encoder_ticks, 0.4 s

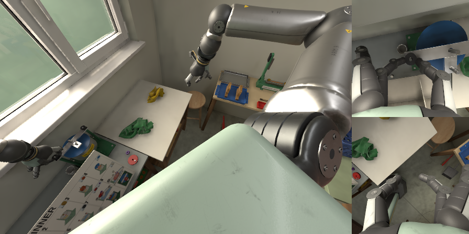R joints 130 72 -126 117 -76 1 -137, 499 -404 392, 26 0 -97, -1 -100 0, 37, tips 0 -28 145, 23 102 129, 0 26 146, -23 102 129. L joints 95 55 -120 93 -57 -13 -123, 584 402 213, 25 13 -96, 35 -94 -3, 19, tips 0 20 144, 23 -92 138, 0 -17 146, -23 -94 137. Torso joints 839. Base. Camera 113 -39 833, 46 -30 -84, -54 -84 0
3524,2871,612,3374,1186,2058,485,37,0,-28,145,23,102,129,0,26,146,-23,102,129,3125,2671,685,3105,1403,1895,649,19,0,20,144,23,-92,138,0,-17,146,-23,-94,137,839,0,0,2048

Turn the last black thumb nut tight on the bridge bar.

3522,2868,611,3371,1188,2058,484,37,0,-28,145,23,102,129,0,27,146,-23,102,130,3129,2741,661,3169,1519,1841,459,4,0,-2,134,23,-88,140,0,16,128,-23,-85,142,839,0,0,2048
